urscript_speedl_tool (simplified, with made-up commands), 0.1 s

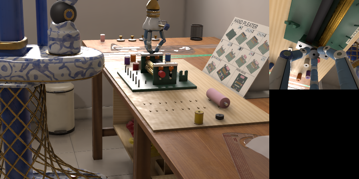R 87 410 1985, 0 100 1, -99 0 -16, 22, tips 0 -19 146, 16 8 146, -16 10 146. Base. Camera 1338, 1 29 96, 100 -2 0

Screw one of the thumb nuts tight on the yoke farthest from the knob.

speedl(in_tool([0.000, 0.000, 0.000, 0.00, 0.00, 0.00]), a=5)
rq_move(243)
set_thumb([0.000, -0.055, 0.033])
set_index([0.072, 0.023, 0.040])
set_middle([-0.060, 0.059, 0.050])
set_base([0.000, 0.000, 0.00])
